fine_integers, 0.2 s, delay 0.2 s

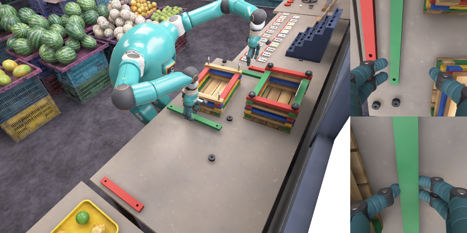R 403 -245 835, 0 0 -100, -16 -99 0, 22, tips 0 -19 144, 12 20 146, -12 20 146. L 573 201 926, 0 1 -100, -13 -99 -1, 62, tips 0 40 145, 12 -39 147, -12 -39 147. Base. Camera 745 -940 1585, -39 61 -69, 89 45 -10
40329,-24482,83498,31281,-2496,-27,2187,0,-1915,14436,1152,1988,14595,-1151,1977,14591,57306,20050,92612,-31233,1961,74,6205,0,3988,14535,1151,-3916,14669,-1151,-3939,14693,0,0,0

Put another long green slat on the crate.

40307,-23687,93082,31201,-3418,17,733,0,284,13437,1151,188,13895,-1151,86,13892,61432,22644,86143,-31251,2251,56,6190,0,4001,14532,1151,-3844,14695,-1152,-3926,14701,-3,0,0
